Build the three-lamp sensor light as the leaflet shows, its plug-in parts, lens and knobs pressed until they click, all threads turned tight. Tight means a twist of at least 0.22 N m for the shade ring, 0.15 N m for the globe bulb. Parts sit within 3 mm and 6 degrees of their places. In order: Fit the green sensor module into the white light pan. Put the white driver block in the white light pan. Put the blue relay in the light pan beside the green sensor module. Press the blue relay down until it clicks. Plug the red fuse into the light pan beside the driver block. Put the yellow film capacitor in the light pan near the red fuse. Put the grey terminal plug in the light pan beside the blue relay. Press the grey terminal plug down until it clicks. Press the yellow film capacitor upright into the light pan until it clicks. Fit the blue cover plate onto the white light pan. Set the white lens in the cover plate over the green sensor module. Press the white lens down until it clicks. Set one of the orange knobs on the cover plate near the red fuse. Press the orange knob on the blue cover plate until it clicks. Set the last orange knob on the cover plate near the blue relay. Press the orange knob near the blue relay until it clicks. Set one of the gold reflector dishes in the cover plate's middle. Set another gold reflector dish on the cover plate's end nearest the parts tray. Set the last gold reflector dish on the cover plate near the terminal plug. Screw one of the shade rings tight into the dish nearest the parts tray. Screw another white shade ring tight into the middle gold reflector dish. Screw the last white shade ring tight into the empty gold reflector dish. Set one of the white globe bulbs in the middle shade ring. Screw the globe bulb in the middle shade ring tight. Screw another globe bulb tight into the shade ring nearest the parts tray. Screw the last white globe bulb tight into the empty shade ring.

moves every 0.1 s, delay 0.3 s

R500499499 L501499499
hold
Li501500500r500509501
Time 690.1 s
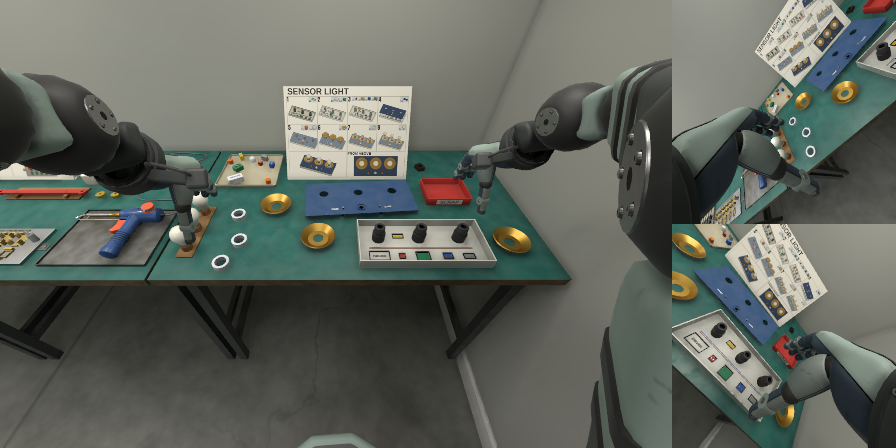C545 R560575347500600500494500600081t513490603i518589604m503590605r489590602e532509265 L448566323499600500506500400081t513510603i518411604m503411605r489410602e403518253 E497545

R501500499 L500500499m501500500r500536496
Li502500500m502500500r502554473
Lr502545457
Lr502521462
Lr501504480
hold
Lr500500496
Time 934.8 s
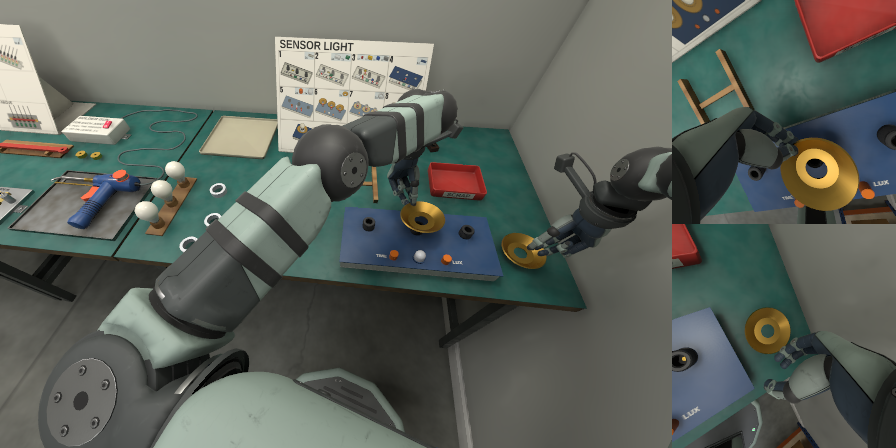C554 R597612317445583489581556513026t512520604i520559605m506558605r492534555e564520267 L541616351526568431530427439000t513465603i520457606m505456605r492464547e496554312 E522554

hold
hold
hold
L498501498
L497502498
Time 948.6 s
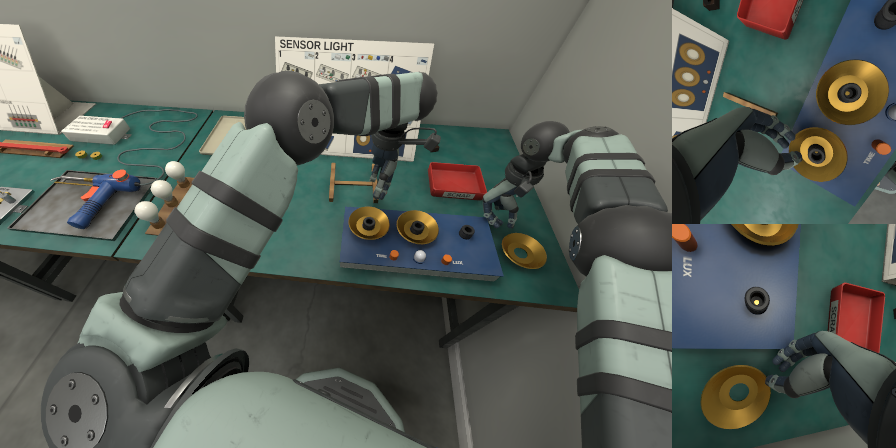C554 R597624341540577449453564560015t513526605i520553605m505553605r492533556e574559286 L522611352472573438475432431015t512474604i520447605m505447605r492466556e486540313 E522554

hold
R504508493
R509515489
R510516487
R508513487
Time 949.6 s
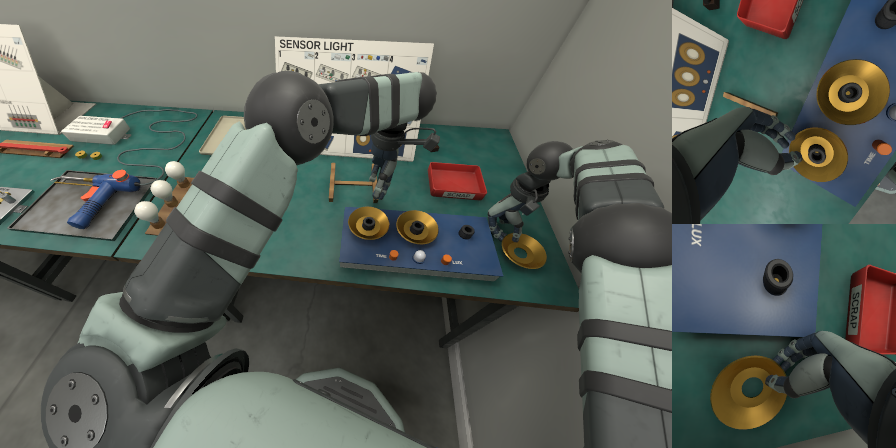C554 R601631336540577449453564560015t513526605i520553605m505553605r492533556e573558286 L521611353472573437475432431015t512474604i520447605m505447605r492466556e485540313 E522554

Rt500506500m500495500
Rt500506500i500495500m500494500
Rt500506500i500495500m500494500
Rt500505500i500495500m500494500
R499497498t500503499i500495500m500499499
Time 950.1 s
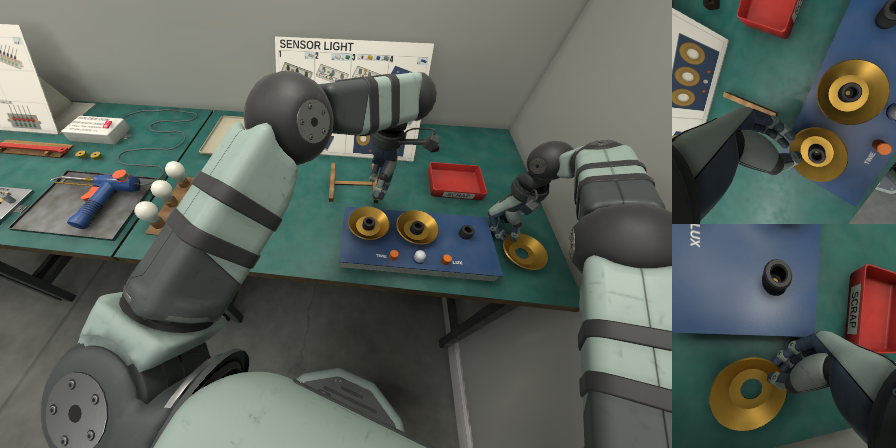C554 R601631336539577449453564561006t513531605i520550605m505549606r492533556e573558286 L522611353472573437475432431015t512474604i520447605m505447605r492466556e485540313 E522554

R499486498500501500500t500509497i499497499m500496498r500500499
R499475498500504500500t502523490i498491496m499490494r500500498
R498475499499514500500t504533481i496486492m499484490r500500497
R497481500498524500500t505535478i496484491m498482489
R495486501497529501500i497483491m499483490r500500498
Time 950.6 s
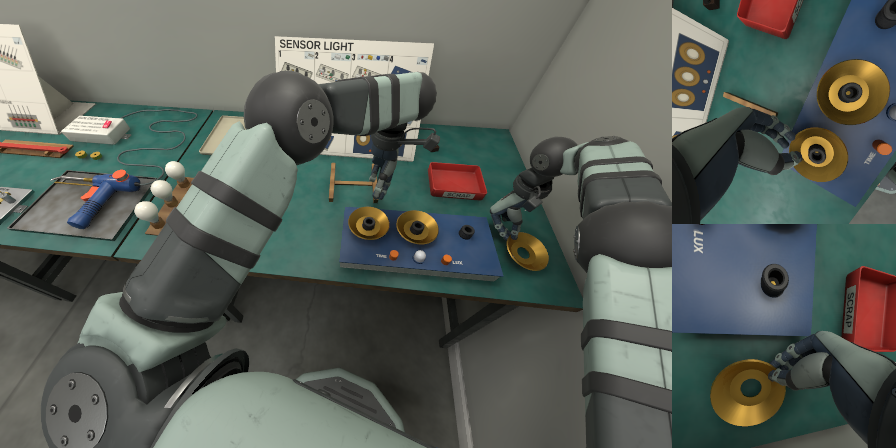C554 R601627336538577448454564561000t513534605i520545606m505546606r492533555e573557285 L522611353472573437475432431015t512474604i520447605m505447605r492466556e485540313 E522554

R493488502497530501500t505533480i499481491r500500498
R490490503497530501500r500500498
R488490503497530500500i496482491r500500498
R487491502497530500500
R487491502497530501500r500500498
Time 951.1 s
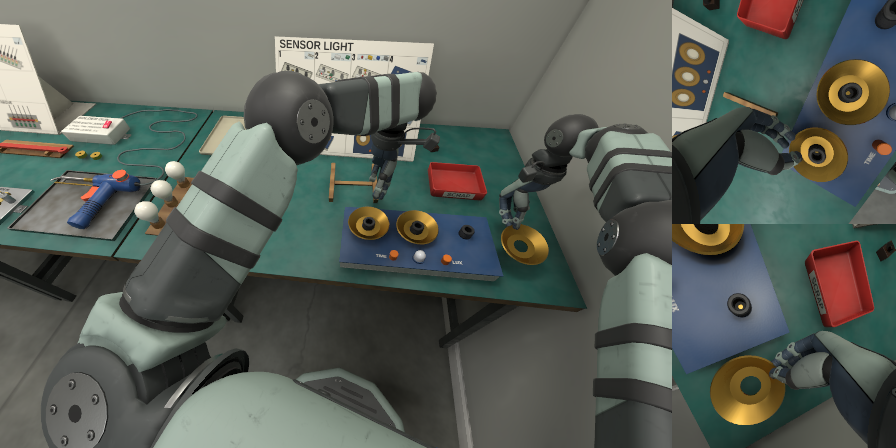C554 R598619337510574434484567572000t514536604i520546605m506545605r492533552e577554283 L521611353472573437475432431015t512474604i520447605m505447605r492466556e485540313 E522554

R487491502498530501500
R488491502498530500500
R487491501497529500500r500501498
R487491501497529501500
R488494501497530501500
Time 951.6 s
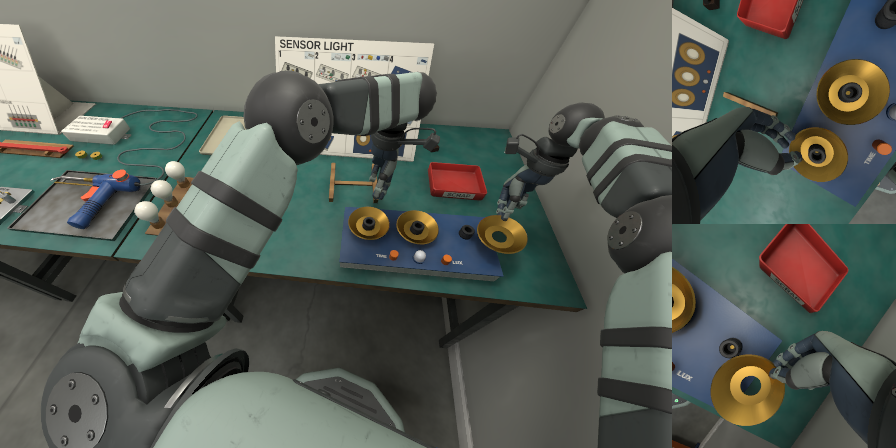C554 R591614339472571435523571567000t514536604i518546605m506544605r492533549e577552282 L521611353472573437475432431015t512474604i520447605m505447605r492466556e485540313 E522554

R491496500497530501500
R493501499498528501500t503533480r500501499
R496505498498525500500
R498509498498519500500
R499511498499512500500
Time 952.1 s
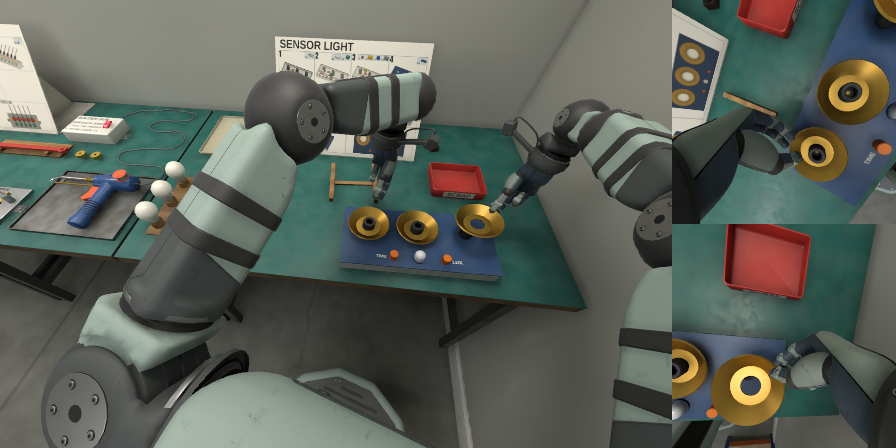C554 R584611341440567456552575542000t514536604i518546605m506544605r492534547e576545280 L522611353472573437475432431015t512474604i520447605m505447605r492466556e485540313 E522554

R499508498
R499503498500502500500
R499499498500500500500
hold
R499499499501500500500
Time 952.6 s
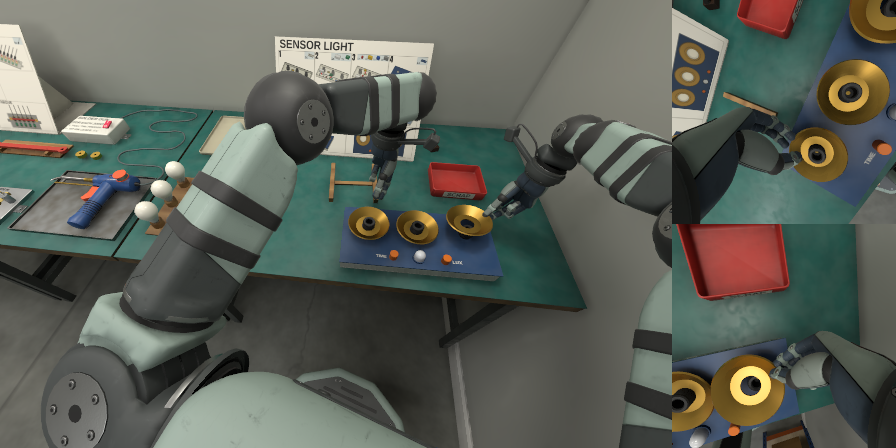C554 R583616342431566470561575525000t513536604i518546605m506544605r492535547e577543279 L522611353472573437475432431015t512474604i520447605m505447605r492466556e485540313 E522554

R501500497504500501500
R503501493507500502500
R504500492509500503500
R503500492508500503500
hold
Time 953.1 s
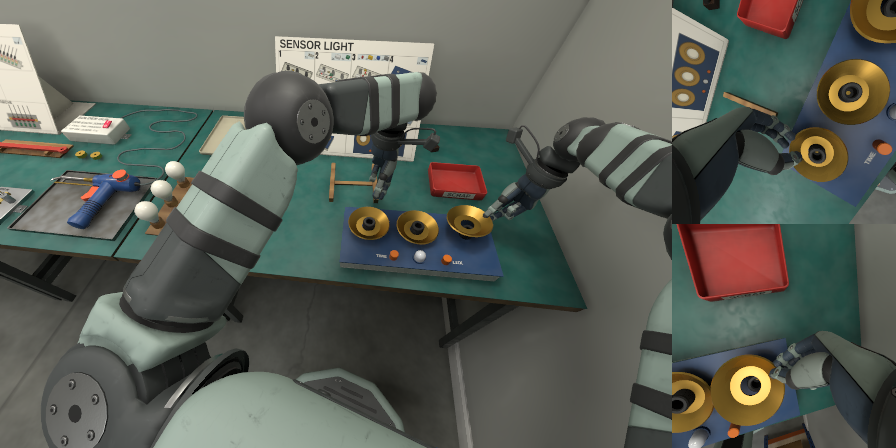C554 R584616341430566473560575528000t513536604i518546605m506544605r492535547e578542278 L522611353472573437475432431015t512474604i520447605m505447605r492466556e485540313 E522554

Rt502533480r500501500
L498500499
hold
hold
R499499498501500500500
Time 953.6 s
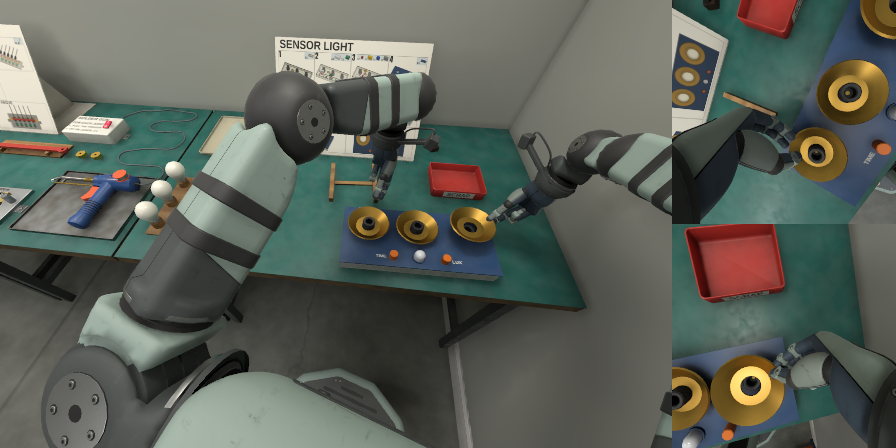C554 R585617339428566479557574534000t513536604i518546605m506544605r492536547e582537273 L522611353472573438475432431015t512474604i520447605m505447605r492466556e485540313 E522554

R499500499
R499502500
R499503500
R499503499
R499504499
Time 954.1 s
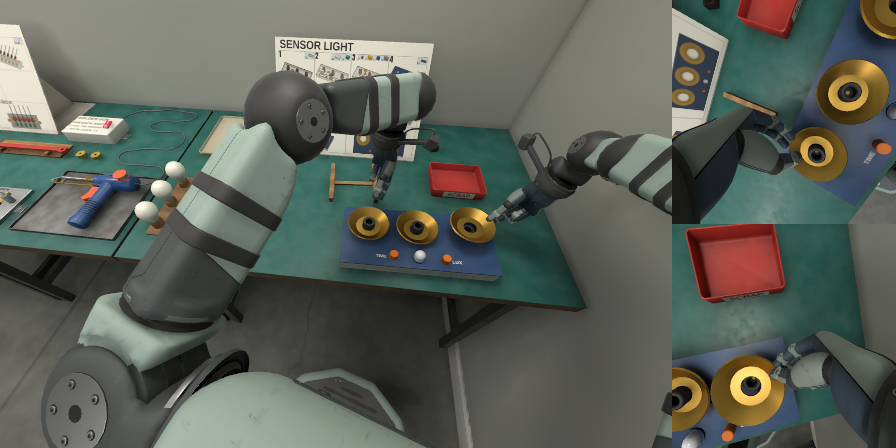C554 R585617339428566479558574535000t513536604i518546605m506545605r492536547e582537273 L521611353472573438475432431015t512474604i520447605m505447605r492466556e485540313 E522554

R499505499
R499505499
R499505499
R499505499
R499505499
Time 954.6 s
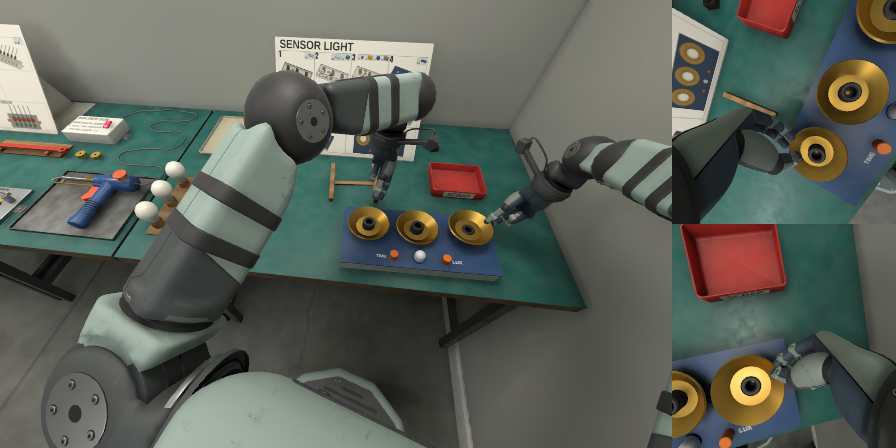C554 R585620339428566479557574535000t513536604i518546605m506545605r492536547e582539274 L521611353472573438475432431015t512474604i520447605m505447605r492466556e485540313 E522554

R499504499500500499500
R498502498502500496500t501532481i498482491m498484491
R498500498503500495500
R498499498503500495500
R499500498502500496500
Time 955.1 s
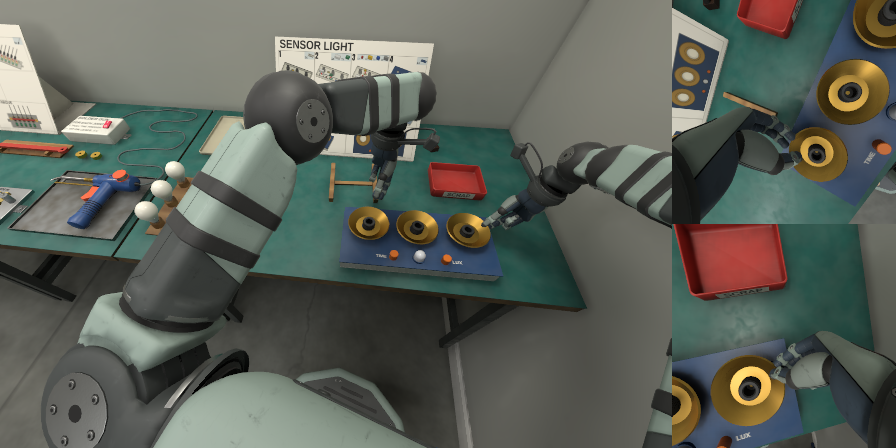C554 R585623339428567479558573535000t513536604i518546605m506545605r492536547e582540275 L521611353472573437475432431015t512474604i520447605m505447605r492466556e485540313 E522554

hold
hold
hold
R499499499
Rt500525487i498487494m498487493 L496500498500501500500t500502500i500498500m501498500
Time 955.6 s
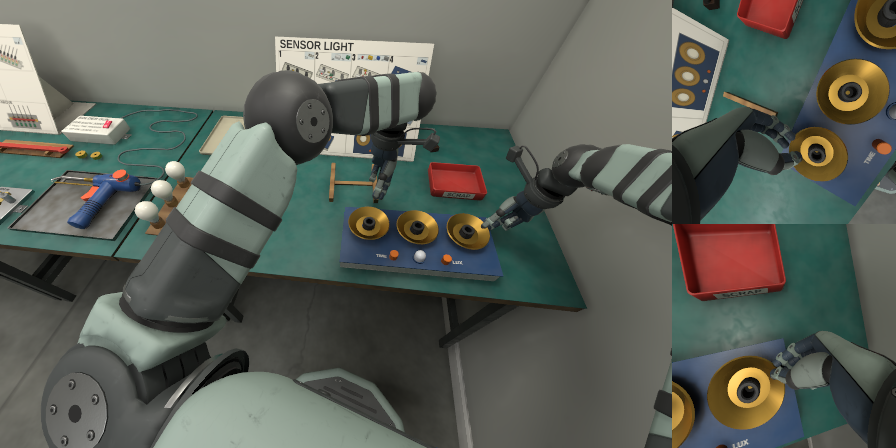C554 R585623339433572482563568538000t513536604i519546605m506545606r492536547e580537274 L521611353472573437475432431015t512474604i520447605m505447605r492466556e485540313 E522554

Rt500509497i500495499m499495498 L485502498501506497500t500505500i500495500m501494500
R500499500t500499500i499500500m499500500 L471504498503511494500t500509500i500492500m500491500
Ri499501500m499501500 L457505498504517491500t500511500i500490500m500489500
R499499500t499500499i499501499m500501499 L451506498504521489500t500512500i500489500m500489500
R500499500t499500499m500501499 L447506497504522488500t500511500i500489500m500490500
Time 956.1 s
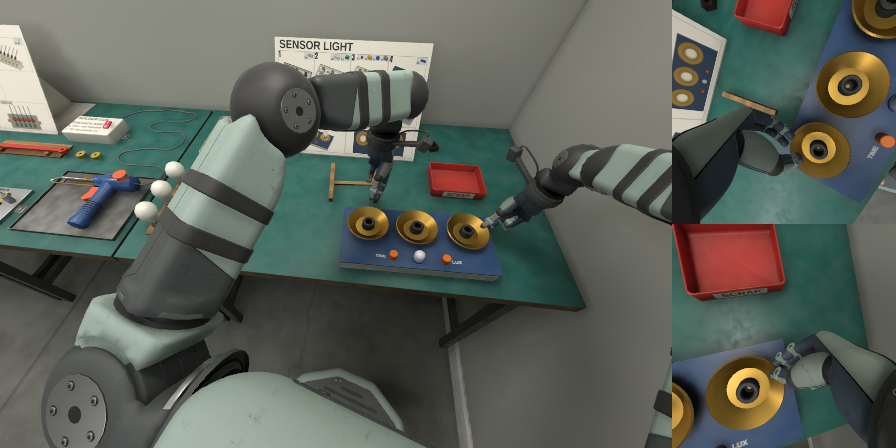C554 R584623339433572482563568538000t513535605i520547606m507545606r492536547e579537274 L517612352470574440469433432021t512477604i520444605m506444605r492466556e482538314 E522554

R501499500t499498500i500503500m500503500 L447507496504522488500m500493500
R503497501t500493500i500507500m500507500r500499502 L448507496505522488500
R505496502t500492500i500507500m499506500r500499504 L448508497505522489500
R505495502r500499504 L447508497504522489500
R505493502t500497500i501501500r500499505 L446508497504523489500
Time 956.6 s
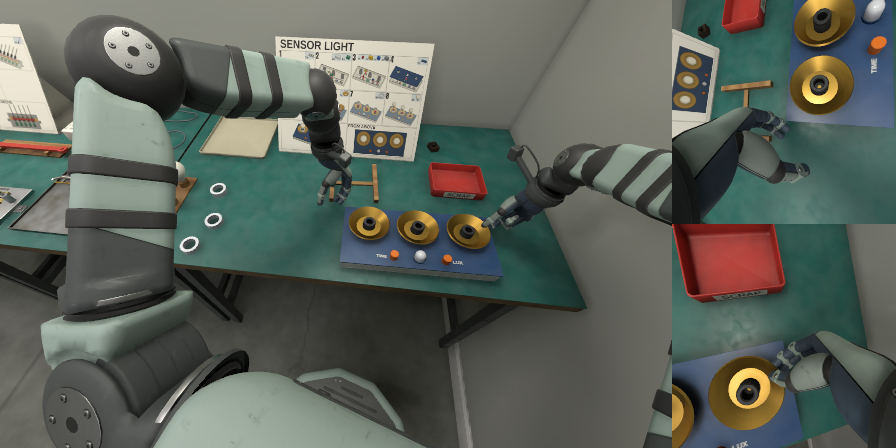C554 R586623340433572482563568538004t512533604i519550605m506548606r492536547e580537274 L492616352467585458433448447050t512492605i520429605m505429605r492466556e448530318 E522554

R500487499i501498500r500499504 L446507497505523489500
R495481496r500499504 L447507497505522489500
R493476494 L447508496504523489500e461516484
R493477494 L446508497504523489500
R495485496r500500501 L446508497505523489500
